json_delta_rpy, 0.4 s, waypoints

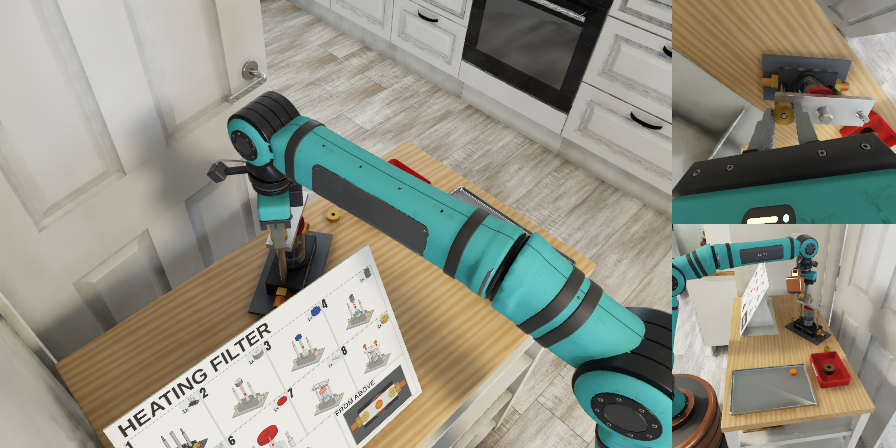R 734 325 188, 0 0 -100, 93 -36 0, 27. Camera 154 507 893, 59 -30 -75, -45 -89 0

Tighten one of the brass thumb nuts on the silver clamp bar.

{"arm": {"position": {"x": 0.2, "y": -0.7, "z": 0.4}, "rotation": {"roll": -0.1, "pitch": 0.0, "yaw": -31.0}, "grip": 0.35}}
